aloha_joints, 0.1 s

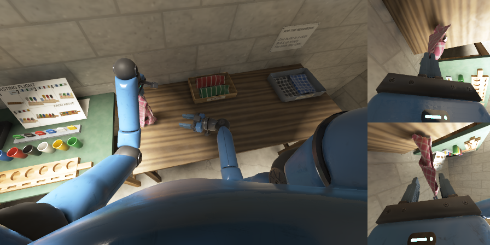R joints 10 -6 95 71 -71 -85, 494 -87 210, 47 83 -31, -87 49 0, 50. L joints -14 28 107 -5 -115 69, 599 106 376, 35 0 -94, -80 52 -30, 3. Torso joints 845. Base. Camera 94 -12 932, 47 -9 -88, -19 -98 0
[-0.244, 0.495, 1.862, -0.091, -2.010, 1.210, 0.03, 0.180, -0.108, 1.656, 1.247, -1.243, -1.490, 0.53, 0.845, 0.000, 0.000, 0.000]

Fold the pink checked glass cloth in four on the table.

[-0.245, 0.497, 1.861, -0.092, -2.011, 1.210, 0.04, 0.180, -0.107, 1.656, 1.246, -1.244, -1.490, 0.53, 0.845, 0.000, 0.000, 0.000]
